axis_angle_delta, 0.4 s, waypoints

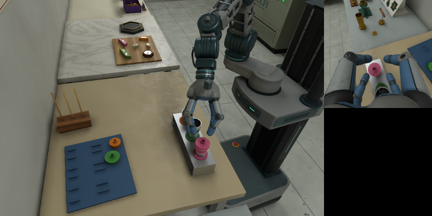R 509 227 176, 28 60 -75, 41 -78 -48, 64, tips 0 -34 157, 34 0 157, 0 48 161, -50 0 161. Base. Camera 816 672 735, -27 -70 -67, -94 34 2

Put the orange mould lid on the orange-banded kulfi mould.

position: 12.1 -7.8 -2.5; rotation: -0.11 0.12 -0.99 25.0; gripper: 8.2; thumb: 0.0 -1.5 0.0; index: 1.6 0.0 0.0; middle: 0.0 0.3 -0.4; ring: -0.1 0.0 -0.4
base: 0.0 0.0 0.0
